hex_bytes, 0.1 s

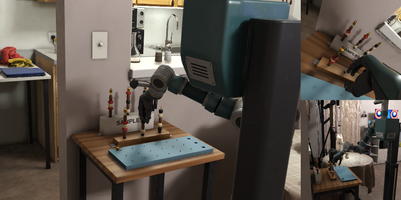R 2 451 1368, -2 100 4, -36 -5 93, 24, tips 15 27 124, 23 66 126, 6 66 126, -10 40 66, -22 39 60. Base. Camera 574, 1 26 96, 100 -5 0

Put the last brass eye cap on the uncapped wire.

8F879F8608037FE832BEC800800800800800800800800800800800800800800800800800800
